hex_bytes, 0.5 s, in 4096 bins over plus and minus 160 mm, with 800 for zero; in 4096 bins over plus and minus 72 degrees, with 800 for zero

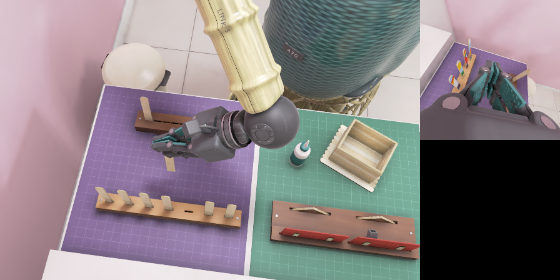R -61 711 301, -76 64 8, 11 1 99, 1. Camera 899, 3 91 41, 100 -3 0

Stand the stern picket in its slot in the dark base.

96BCAE9FF800800800FFF
